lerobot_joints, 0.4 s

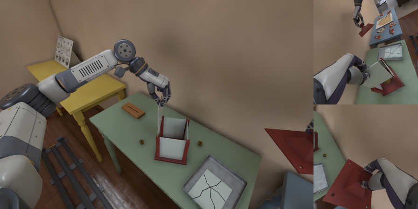R joints 99 76 -80 120 79 -71 34, 513 -309 1102, 7 1 -100, 98 20 7, 24, tips 13 33 126, 24 73 128, 4 71 129, -10 40 66, -22 39 59. L joints 82 54 -65 98 114 -73 -37, 528 170 1082, 1 -13 -99, -17 98 -13, 0, tips 15 -43 124, 23 -54 125, 6 -54 125, -10 -43 56, -22 -42 51. Torso joints 684. Base. Camera 131 31 1407, 73 28 -62, 36 -93 0
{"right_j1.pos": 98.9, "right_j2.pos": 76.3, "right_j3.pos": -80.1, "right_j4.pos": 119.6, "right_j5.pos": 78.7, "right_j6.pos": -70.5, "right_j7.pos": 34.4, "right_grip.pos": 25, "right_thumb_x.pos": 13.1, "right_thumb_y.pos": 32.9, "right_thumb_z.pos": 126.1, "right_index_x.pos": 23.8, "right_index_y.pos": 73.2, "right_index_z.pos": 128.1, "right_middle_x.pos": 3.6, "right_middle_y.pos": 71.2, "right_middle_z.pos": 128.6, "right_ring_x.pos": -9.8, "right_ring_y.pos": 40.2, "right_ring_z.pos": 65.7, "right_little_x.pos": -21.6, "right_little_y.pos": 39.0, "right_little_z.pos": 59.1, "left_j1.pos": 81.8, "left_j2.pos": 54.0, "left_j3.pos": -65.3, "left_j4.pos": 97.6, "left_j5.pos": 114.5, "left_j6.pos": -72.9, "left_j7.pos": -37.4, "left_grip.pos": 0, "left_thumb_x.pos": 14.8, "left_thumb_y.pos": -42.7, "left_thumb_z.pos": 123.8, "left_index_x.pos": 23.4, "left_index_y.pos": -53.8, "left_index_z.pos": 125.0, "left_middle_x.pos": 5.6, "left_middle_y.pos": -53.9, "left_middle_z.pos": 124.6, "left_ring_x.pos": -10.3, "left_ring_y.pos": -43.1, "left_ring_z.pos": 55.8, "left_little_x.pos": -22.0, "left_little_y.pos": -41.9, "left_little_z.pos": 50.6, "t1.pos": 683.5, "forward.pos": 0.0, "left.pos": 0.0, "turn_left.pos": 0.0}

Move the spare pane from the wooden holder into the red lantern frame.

{"right_j1.pos": 99.0, "right_j2.pos": 76.3, "right_j3.pos": -80.0, "right_j4.pos": 119.7, "right_j5.pos": 78.7, "right_j6.pos": -70.7, "right_j7.pos": 34.4, "right_grip.pos": 10, "right_thumb_x.pos": 16.4, "right_thumb_y.pos": 69.5, "right_thumb_z.pos": 111.4, "right_index_x.pos": 21.9, "right_index_y.pos": 54.8, "right_index_z.pos": 124.5, "right_middle_x.pos": 3.9, "right_middle_y.pos": 54.4, "right_middle_z.pos": 123.3, "right_ring_x.pos": -9.9, "right_ring_y.pos": 39.7, "right_ring_z.pos": 65.1, "right_little_x.pos": -21.0, "right_little_y.pos": 39.3, "right_little_z.pos": 59.2, "left_j1.pos": 80.7, "left_j2.pos": 54.4, "left_j3.pos": -65.5, "left_j4.pos": 98.3, "left_j5.pos": 113.8, "left_j6.pos": -71.8, "left_j7.pos": -37.3, "left_grip.pos": 0, "left_thumb_x.pos": 21.8, "left_thumb_y.pos": -85.8, "left_thumb_z.pos": 94.8, "left_index_x.pos": 17.9, "left_index_y.pos": -30.1, "left_index_z.pos": 112.0, "left_middle_x.pos": 4.7, "left_middle_y.pos": -31.6, "left_middle_z.pos": 110.7, "left_ring_x.pos": -10.7, "left_ring_y.pos": -42.7, "left_ring_z.pos": 55.5, "left_little_x.pos": -21.6, "left_little_y.pos": -41.9, "left_little_z.pos": 50.5, "t1.pos": 683.7, "forward.pos": 0.0, "left.pos": 0.2, "turn_left.pos": 0.0}
